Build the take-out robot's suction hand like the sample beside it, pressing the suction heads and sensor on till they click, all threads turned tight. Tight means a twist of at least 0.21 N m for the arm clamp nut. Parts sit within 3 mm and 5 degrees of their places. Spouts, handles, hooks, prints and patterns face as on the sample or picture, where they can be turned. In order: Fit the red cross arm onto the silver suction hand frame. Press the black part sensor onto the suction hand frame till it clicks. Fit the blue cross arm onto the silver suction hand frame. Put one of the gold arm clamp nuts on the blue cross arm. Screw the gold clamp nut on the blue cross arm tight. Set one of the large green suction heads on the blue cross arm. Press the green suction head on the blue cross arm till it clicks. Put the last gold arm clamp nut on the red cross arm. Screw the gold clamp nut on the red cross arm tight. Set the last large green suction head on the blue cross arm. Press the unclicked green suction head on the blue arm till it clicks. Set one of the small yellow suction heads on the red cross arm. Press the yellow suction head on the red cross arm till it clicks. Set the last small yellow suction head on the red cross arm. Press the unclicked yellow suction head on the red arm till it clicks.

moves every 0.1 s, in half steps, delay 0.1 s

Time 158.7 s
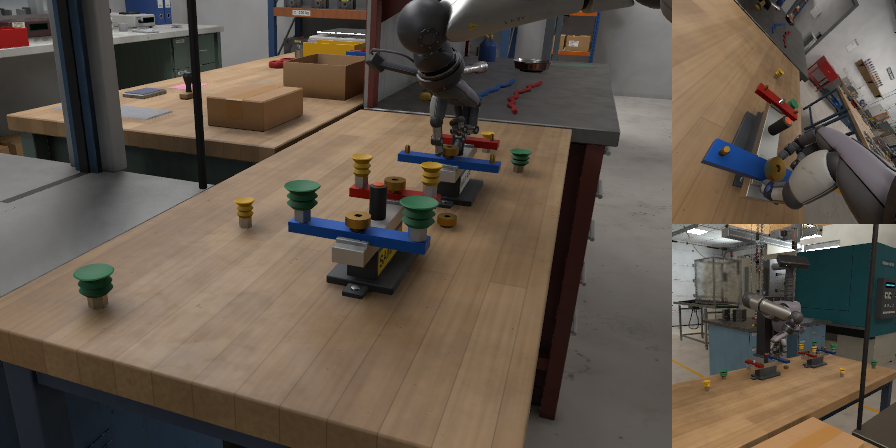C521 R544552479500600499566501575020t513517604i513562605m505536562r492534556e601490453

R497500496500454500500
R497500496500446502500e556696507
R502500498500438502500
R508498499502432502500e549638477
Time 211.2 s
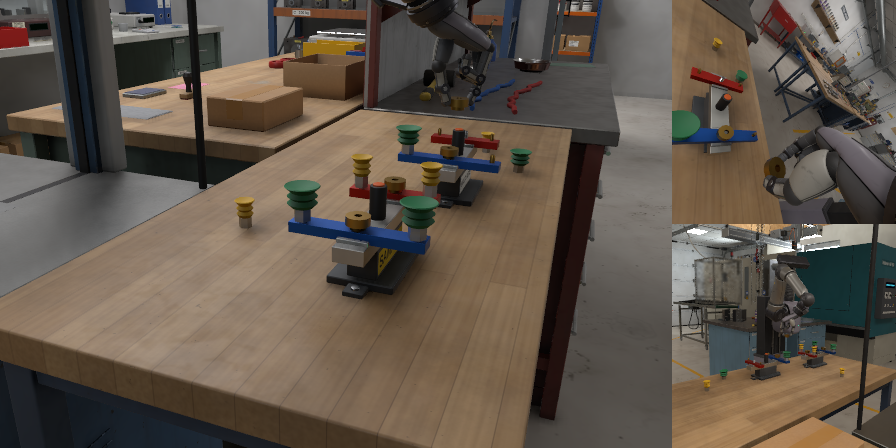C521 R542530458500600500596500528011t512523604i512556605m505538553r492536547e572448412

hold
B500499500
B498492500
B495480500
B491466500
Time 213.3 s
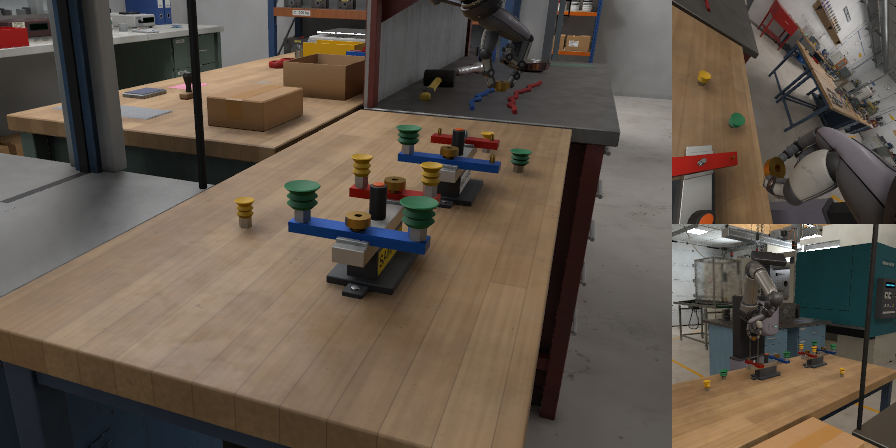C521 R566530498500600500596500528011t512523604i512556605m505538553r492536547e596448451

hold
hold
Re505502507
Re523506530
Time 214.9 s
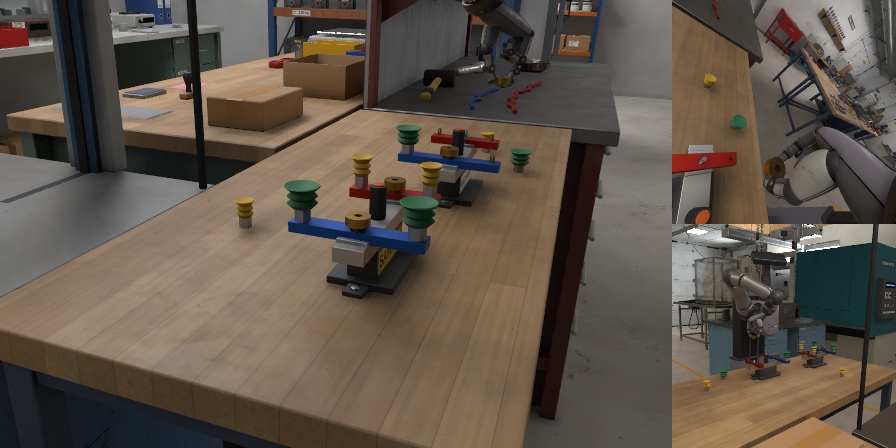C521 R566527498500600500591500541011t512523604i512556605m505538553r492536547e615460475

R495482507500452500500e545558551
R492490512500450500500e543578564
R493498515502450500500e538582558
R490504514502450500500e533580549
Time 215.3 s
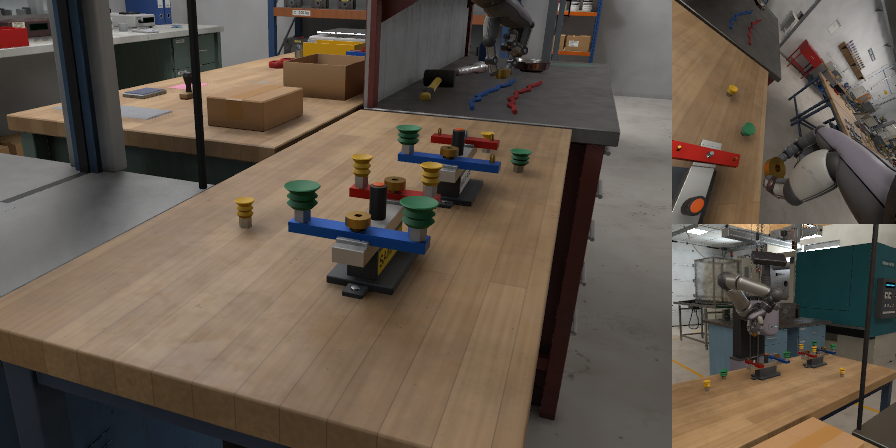C521 R565525500500600500577500564011t512523604i512556605m505538553r492536547e621470483

R492508512502450500500e529578542
R491512510500448500500e529580538
R492514512500448500500e528582534
R492514512500448502500e529586529
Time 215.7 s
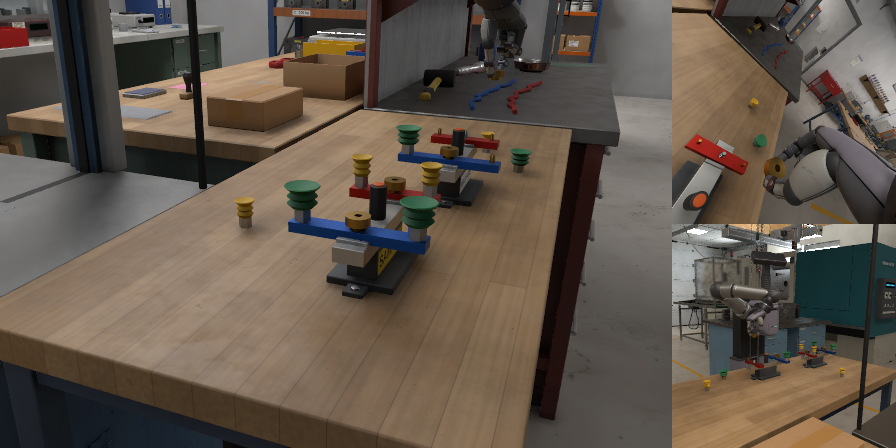C521 R564527501500600500559500581011t512523604i512556605m505538553r492536547e625482490

R490516510500450500500e524582524
R490516510500450500500e524584520
R491516510500450500500e525588516
R493516509500448500500e524594512
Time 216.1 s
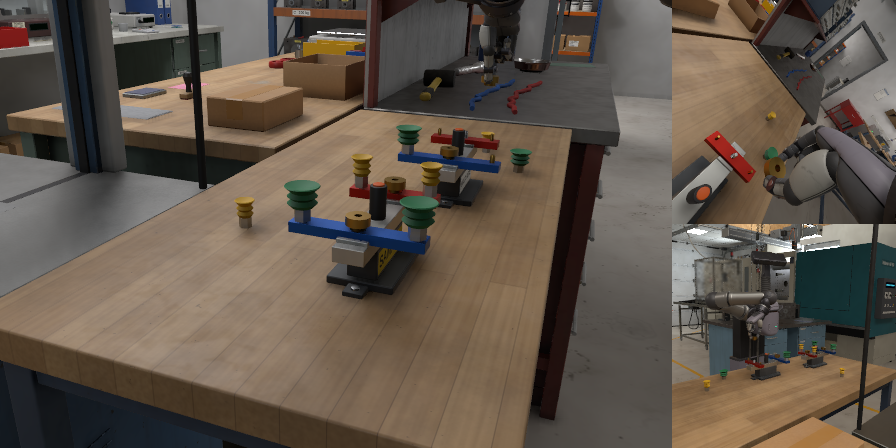C521 R563529503500600500534500594011t512523604i512556605m505538553r492536547e629496493

R495516509502448500500
R495516509502448500500
R495516509502450500500e526582498
R493516509500450500500e527570493
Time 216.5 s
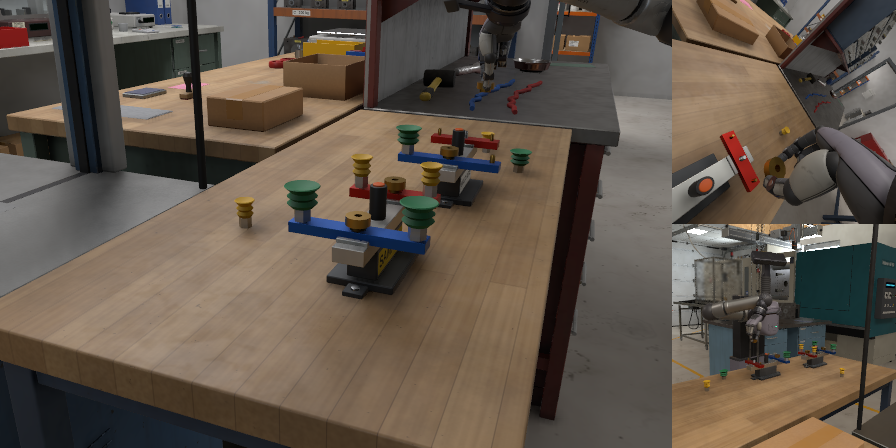C521 R562532505500600500506500600011t512523604i512556605m505538553r492536547e633510494

R495516509500450500500
R495516509500450500500
R493516509502448502500
R493516509502448500500
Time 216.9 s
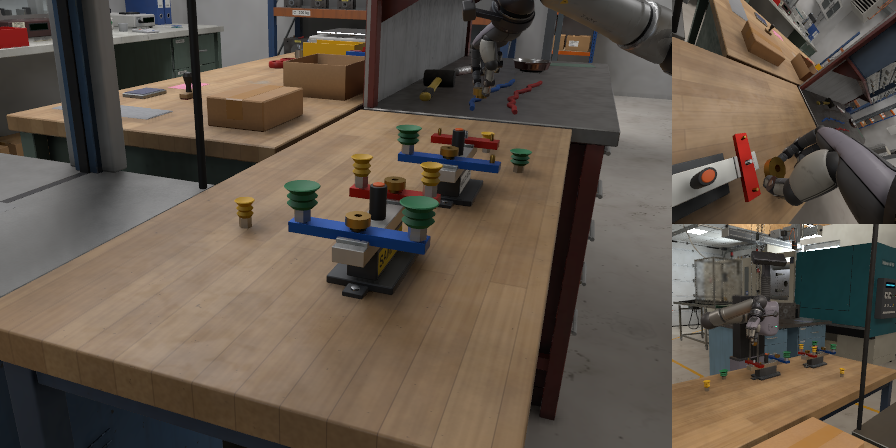C521 R561535507500600499478501598011t512523604i512556605m505538553r492536547e637520492

R493516507502448500500
R493518509500448500500
R493518509500448500500
R493518509500448500500e524526484
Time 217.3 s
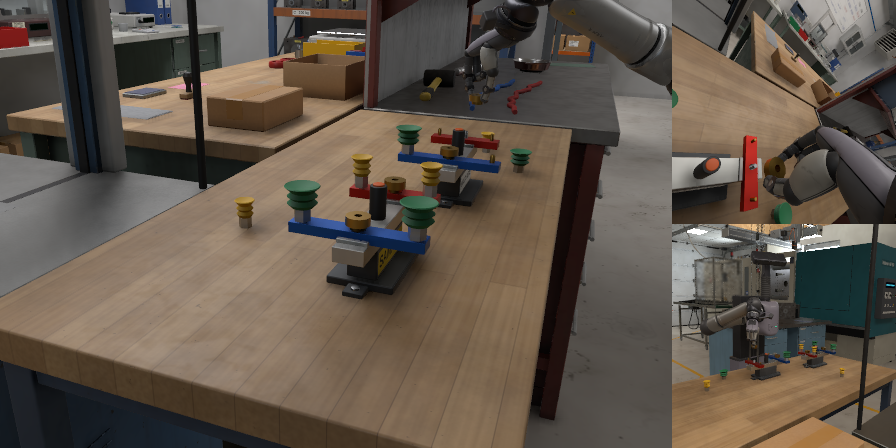C521 R560538509500600500448500585011t512523604i512556605m505538553r492536547e640528490

R493516507500450500500e526510487
R493518507500450500500e529502489
R495518507500450502500e527500489
R495516507500450502500e521504490
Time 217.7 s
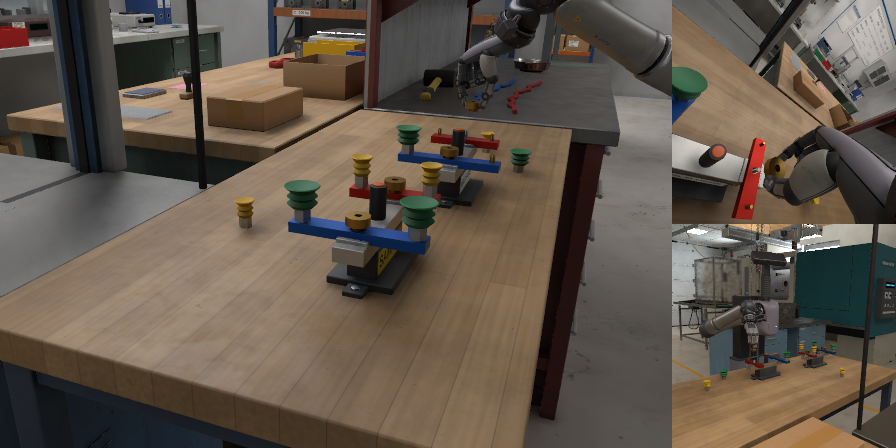C521 R559541510500600500429501570011t512523604i512556605m505538553r492536547e644529488

R495516507500452502500e513508492
R495514505502456500500
R495516505502466500500
R497518505500476500500
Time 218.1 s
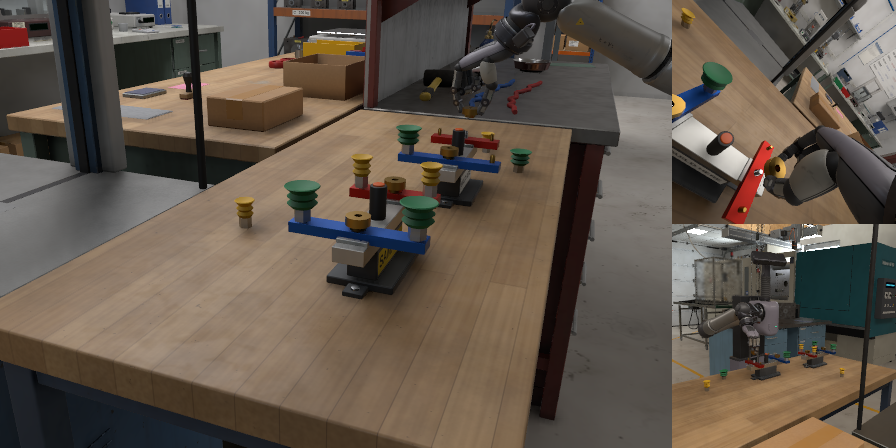C521 R558544512500600500413500549011t512523604i512556605m505538553r492536547e646530487

R496518503
hold
hold
hold
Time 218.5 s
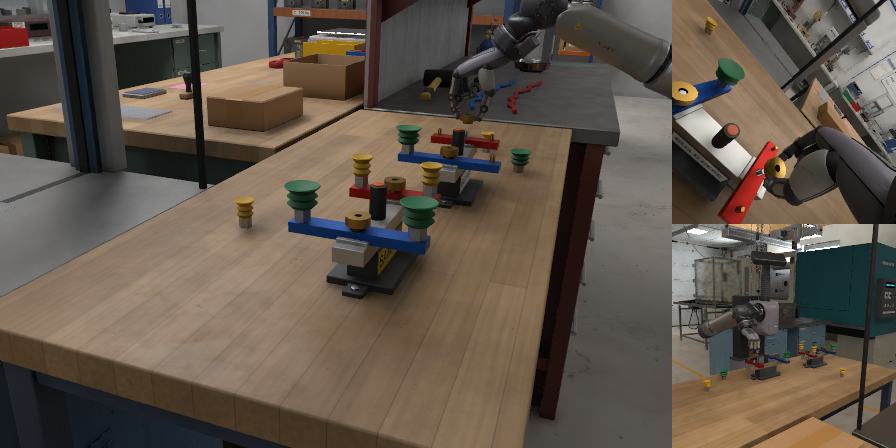C521 R558547512500600500409500542011t512523604i512556605m505538553r492536547e646530487

R500500498
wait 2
R500500498
R497506496
R497510496
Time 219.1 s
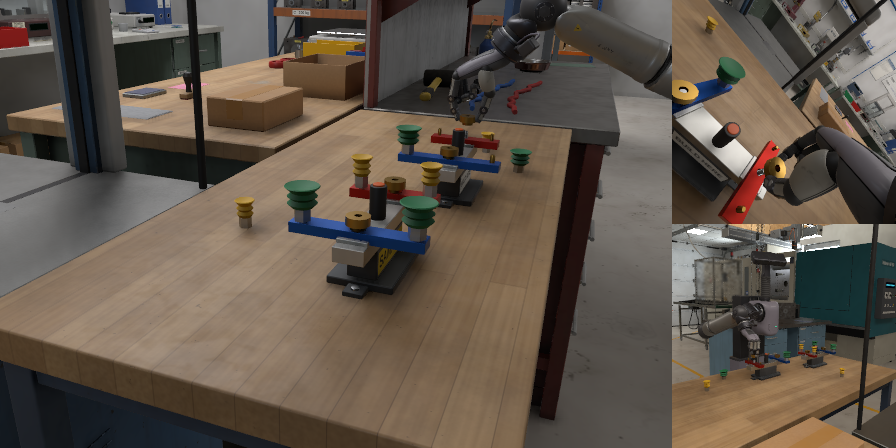C521 R558547512500600500409500542011t512523604i512556605m505538553r492536547e646531486

R497512496
R499512496
R499512496
R500512498
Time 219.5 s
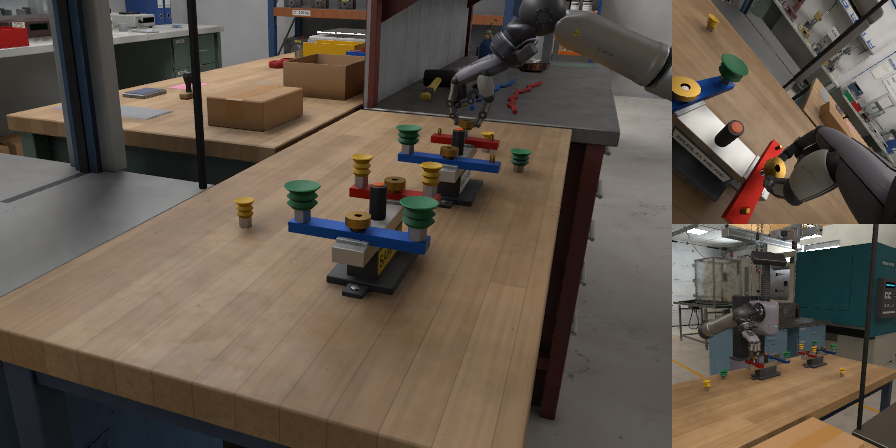C521 R558549512500600500409500542011t512523604i512556605m505538553r492536547e647531486

R500512498
R500512498
hold
R500504498
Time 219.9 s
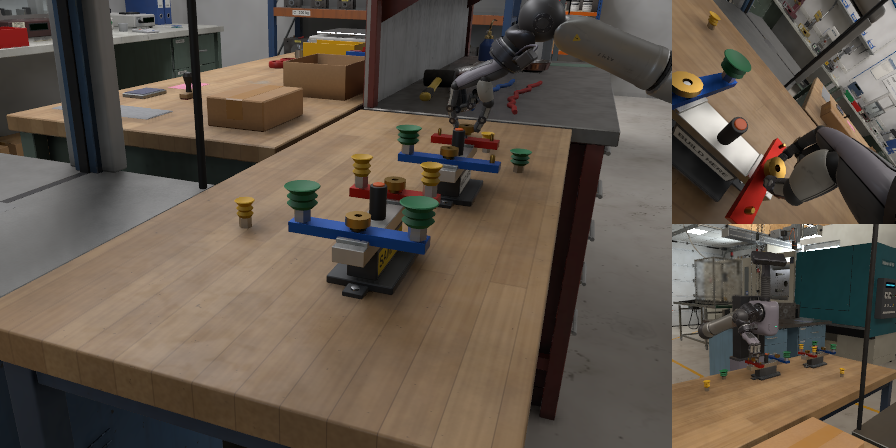C521 R557551512500600500409500542011t512523604i512556605m505538553r492536547e647532486

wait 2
R500498498500510500500t502518494i503482494
R502498498500528500500
R502498498500564498500
R499498496500600498500
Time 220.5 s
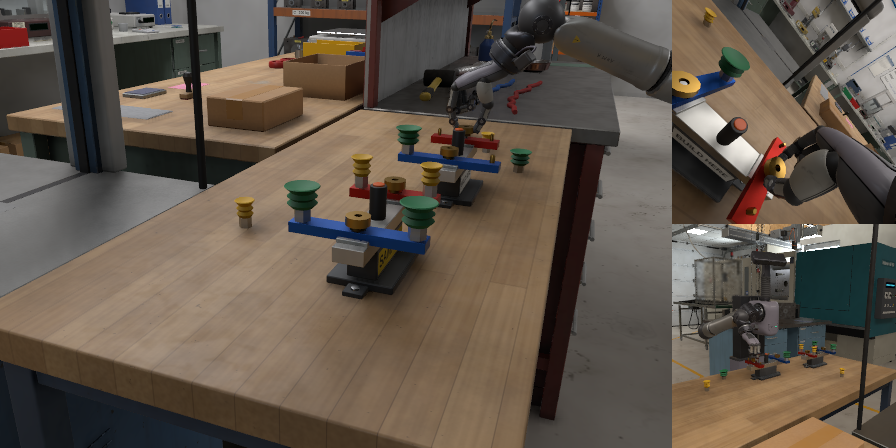C521 R558551512500600500416500554011t512524604i512557605m505538553r492536547e647531486

R499498496500628500500e459448531
R497498496502642502500
R497498496502646502500
R500498498504648499500
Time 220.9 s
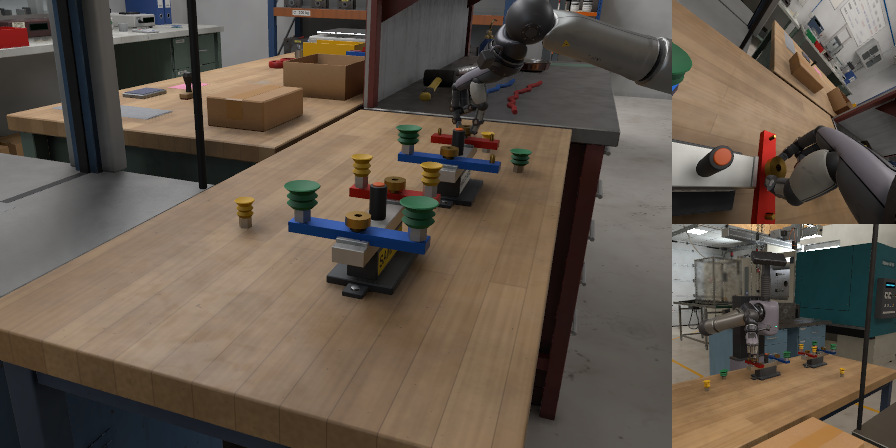C521 R557551512500600498463502593010t511524603i512557605m505538553r492536547e639520492

R500498498504650499500
R500498500504650497500e375360507
R500498498504650497500e371386492
R498498498502648498500e372402477
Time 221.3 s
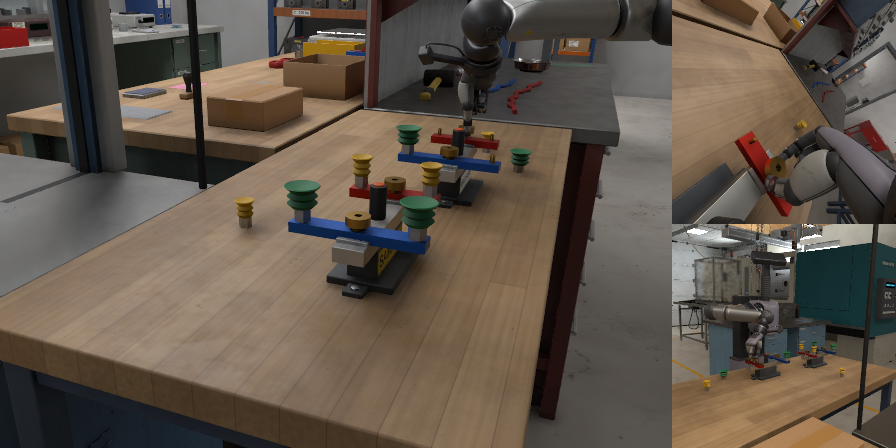C521 R557552512500600499541501591011t512524604i513556605m505538553r492536547e620497494

R498498498502648498500e378408464
R498498498502648500500e387424458
R498496498504648499500
R498496500504648499500
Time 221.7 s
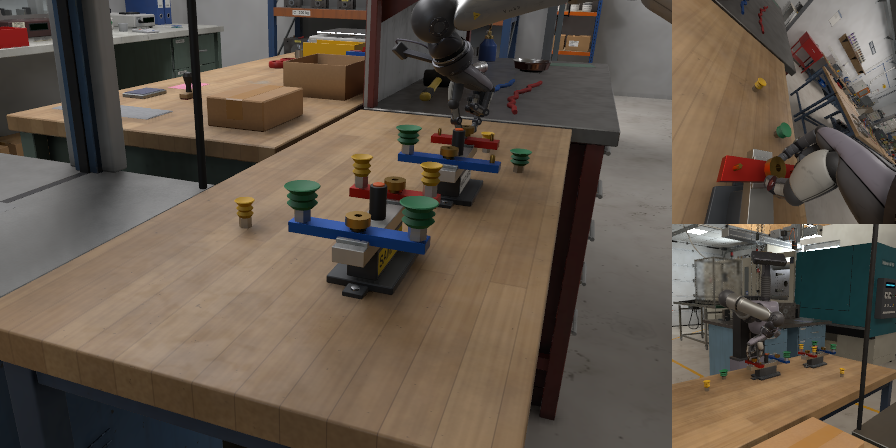C521 R557552512500600499594500533011t512524604i513556605m505538553r492536547e602484489

R498498500502648500500
R498498500500648502500
R500498500500646502500t505518494i503481494
R500498500500646500500
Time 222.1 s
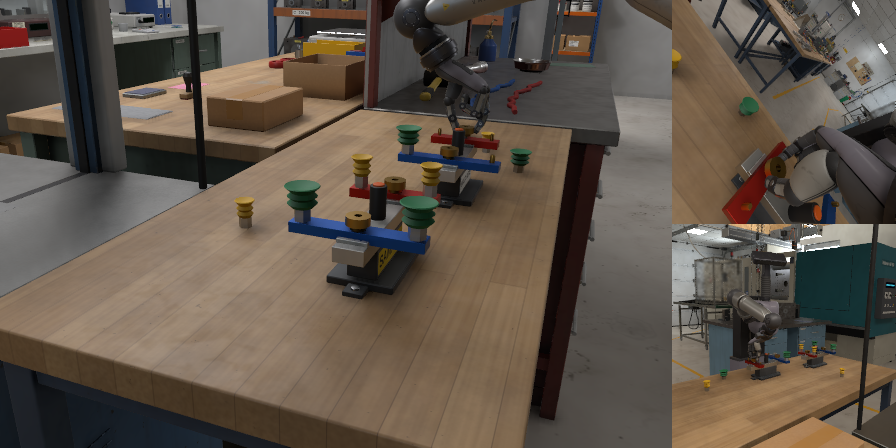C521 R557551512500600500589500454010t511524603i512557605m505538553r492536547e598488489

R500498500500646500500
R500498500500648500500
R502498500500648500500
R504498501498648500500
